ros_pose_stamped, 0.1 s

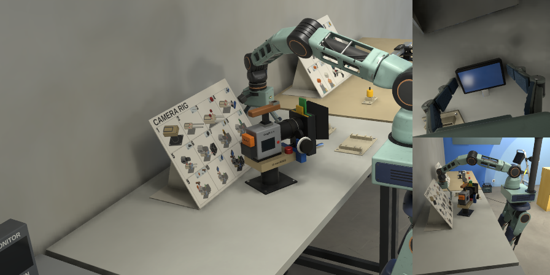R 647 -229 17, 0 0 -100, 100 -1 0, 121. Base. Camera -388 1579 870, 54 -76 -38, -83 -54 -10
pose: {position: {x: 0.6469, y: -0.2287, z: 0.0170}, orientation: {x: 0.711, y: 0.703, z: -0.002, w: 0.001}}
gripper: {position: 0.1206}
base: {forward: 0.0000, left: 0.0000, turn_left: 0.000}

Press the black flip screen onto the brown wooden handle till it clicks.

pose: {position: {x: 0.6466, y: -0.2289, z: 0.0171}, orientation: {x: 0.711, y: 0.703, z: -0.003, w: 0.001}}
gripper: {position: 0.0919}
base: {forward: 0.0000, left: 0.0001, turn_left: 0.000}
